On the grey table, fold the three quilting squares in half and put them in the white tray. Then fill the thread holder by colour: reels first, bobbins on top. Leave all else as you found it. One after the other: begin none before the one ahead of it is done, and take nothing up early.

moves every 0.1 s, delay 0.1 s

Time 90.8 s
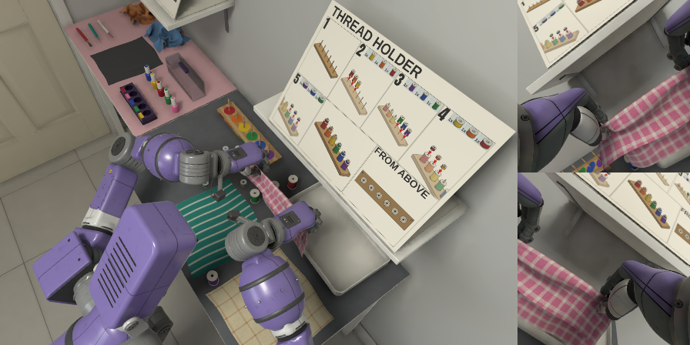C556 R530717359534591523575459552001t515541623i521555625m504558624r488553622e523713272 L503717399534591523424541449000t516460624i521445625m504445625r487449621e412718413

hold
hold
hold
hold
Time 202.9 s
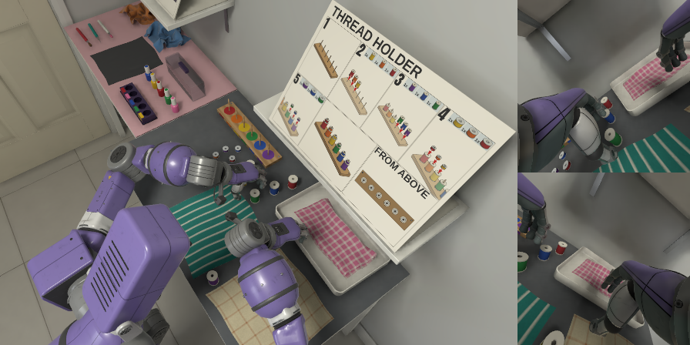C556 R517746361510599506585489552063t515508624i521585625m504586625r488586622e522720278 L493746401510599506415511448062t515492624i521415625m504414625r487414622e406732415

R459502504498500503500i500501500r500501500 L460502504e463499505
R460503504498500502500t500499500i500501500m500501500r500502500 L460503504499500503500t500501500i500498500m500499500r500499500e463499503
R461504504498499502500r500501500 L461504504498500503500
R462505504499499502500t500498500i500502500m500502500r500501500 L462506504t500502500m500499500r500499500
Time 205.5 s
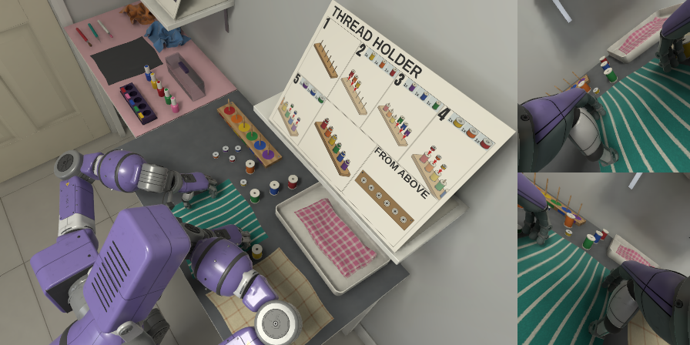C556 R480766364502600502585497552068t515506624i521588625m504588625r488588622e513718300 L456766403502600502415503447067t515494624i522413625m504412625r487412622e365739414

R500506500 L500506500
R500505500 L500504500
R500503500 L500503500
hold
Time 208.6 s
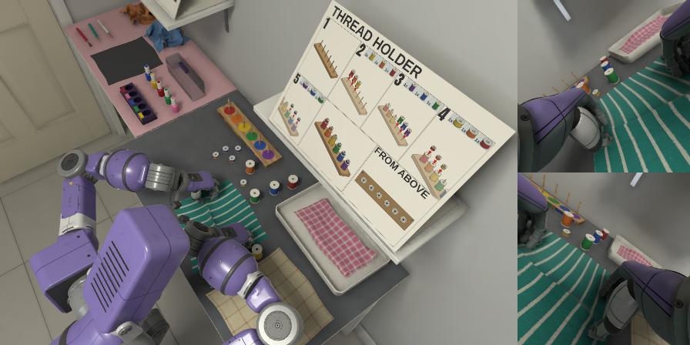C556 R484768367502600502585497552052t514501624i521566625m504569625r488566622e514720299 L460768406504600502415504447016t516467622i521438624m504433624r487436622e368740414

Rt501509501i500498500r500498500 L500500501t499510503
Rt500504501i500500501r500501500 Lt499511503
Rt500506500r500499500 Lt499509502
Rt501511500i500498499r500498500 L500502500
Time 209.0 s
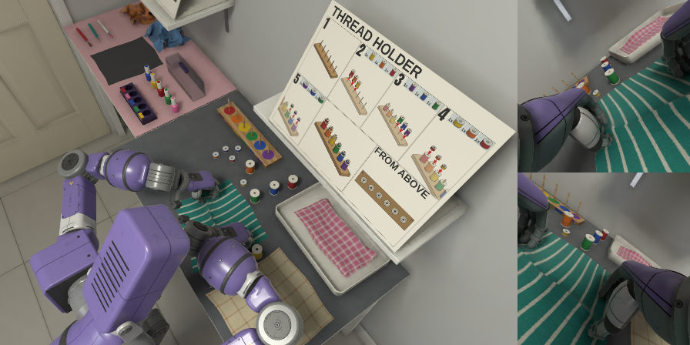C556 R484768367503600502585496553050t515502624i521565625m504568625r488564622e514719299 L461768406504600502415505447019t515469624i521435625m504435625r487434622e368740414

Rt501516500i500495498m500498499 Lt500507501
Rt500504500i500501500m500498500r500502500 Lt500507501
Rt500507500i500500501m500499500r500499500
Rt501512500i500497500m500498500r500497500
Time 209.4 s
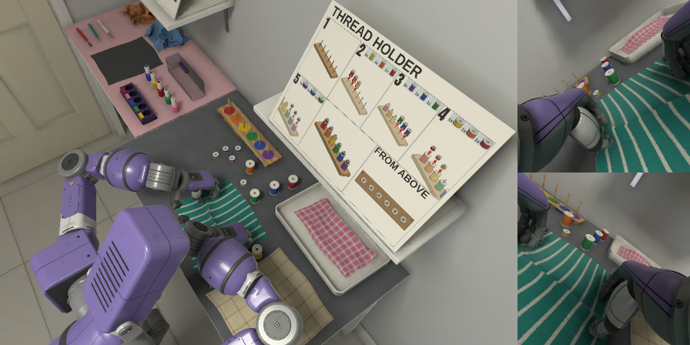C556 R484768367503600502585497553045t515504624i521562624m504567625r488563622e514719299 L461768406504600502415505447022t515471624i521435625m504435625r487434622e368740415

Rt500505500i500502500m500499500r500502500
Rt501510500i500499499m500499500r500498500
Rt500507500i500501500m500501500r500502500
Rt501512500i500496500m500499500r500496500
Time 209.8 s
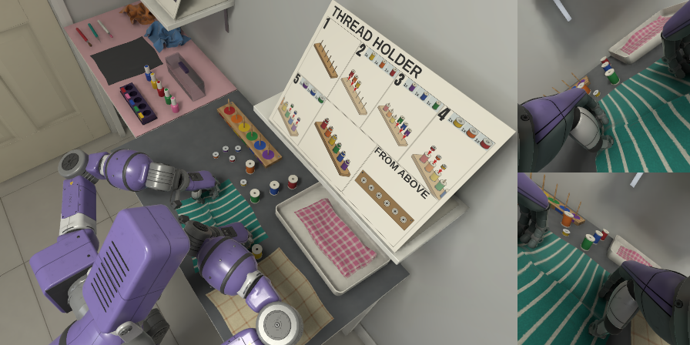C556 R484768367503600502585496553045t515505624i521563625m504565625r488563622e514719299 L461768406504600502415505447022t515472624i521435625m504435625r487434622e368740415

Rt501517499i500495499m500498499
Rt501520499i500494498m500497499
Rt500507501i500501501m500501501r500504500
Rt500508500i500500501m500499501r500499500
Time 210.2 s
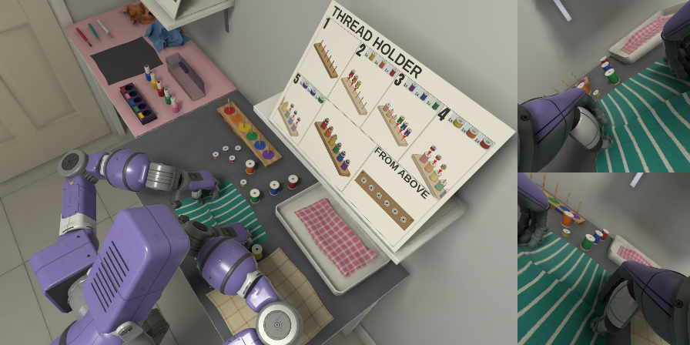C556 R484768367503600502585496553032t515513624i521558624m504564624r488559622e514719299 L461768406504600502415505447022t515472624i521435625m504435625r487434622e368740415

Rt500505500i500504501m500501501r500504500
Rt501511499i500499499m500498499r500497500
Rt500506500i500501500m500499500r500503500
Rt501511499i500497500r500497500
Rt501515498i500495499m500498499r500496500
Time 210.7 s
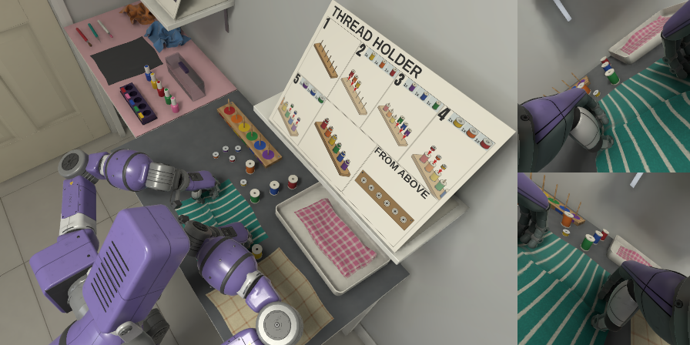C556 R484768367503600502585496553031t515515624i521559624m504563625r488561622e514719299 L461768406504600502415505447022t515472624i521435625m504435625r487434622e368740415

Rt501518498i500494499m500497499r500495500
Rt500506499i500501500m500499500r500502500
Rt500507499i500499500m500498500r500498500
Rt500504501i500511502m500505501r500507500
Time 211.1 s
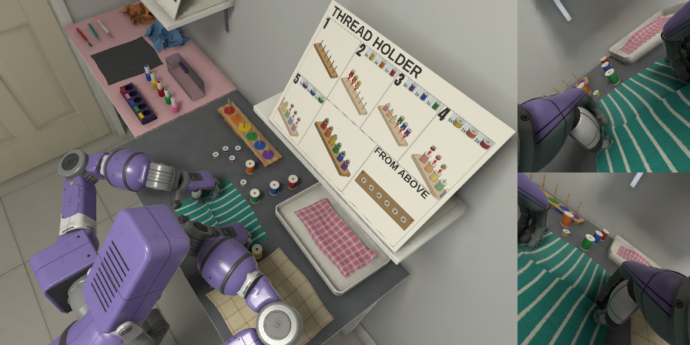C556 R484768367503600502585496553018t515525624i521555624m504561624r488558622e514719299 L461768406504600502415504447023t515472624i521435625m504435625r487434622e368740415

Rt500505501r500507500 Lt499505501
Rt500505501i500508501
Rt500505500m500501500
Rt500506500 Lt500504501
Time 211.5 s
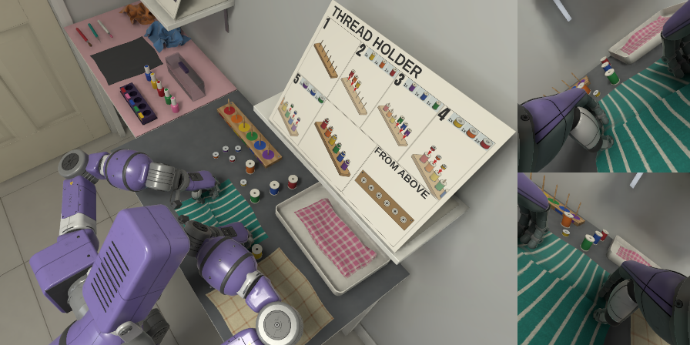C556 R484767367503600502585496553025t515526625i521565626m504565625r488565622e514719299 L461768406504600502415505447023t515472625i521435625m504435625r487434622e368740415

Rt500506499
Rt500505499i500501500m500502500r500502500 Lt500507500i500497500m500497500r500497500
Rt500502499i500504500m500504500r500504500 Lt500509500i500496500m500496500
R501503499t500505498i500501500m500501500r500501500 L499503499i500498500m500498500r500498500
R500503499t500499499i500506500m500505500r500505500 L498502499t500512500i500495500m500495500r500495500
